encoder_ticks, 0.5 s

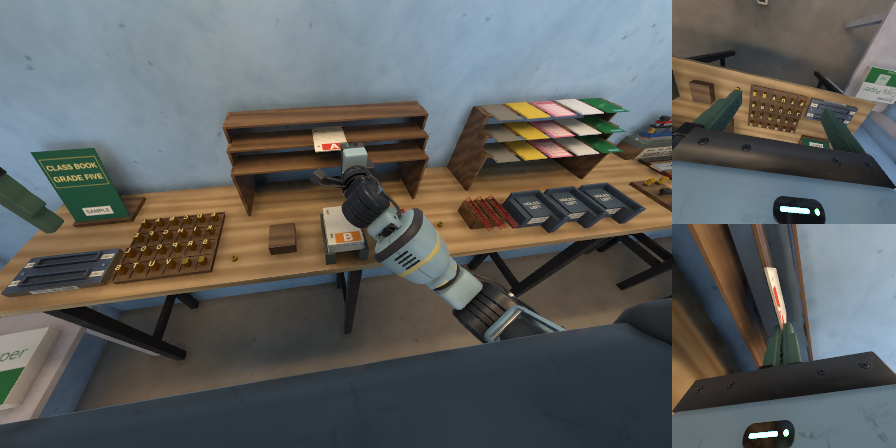R joints 57 14 -41 101 -29 -54 144, 665 -105 1069, 100 3 -1, 1 0 100, 1. L joints 132 70 -83 114 -71 112 -132, 384 368 1172, 0 0 -100, 0 100 0, 110. Torso joints 459. Base. Head -8 49. Camera 158 -11 1373, 65 -9 -76, -14 -99 0
2692,2207,1581,3196,1714,1438,3690,1,3550,2849,1108,3340,1241,3327,542,110,459,0,0,2048,1956,2607

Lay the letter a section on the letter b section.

2632,2241,1567,3364,1708,1338,3656,0,3551,2849,1109,3340,1241,3328,542,110,459,0,0,2048,1956,2606
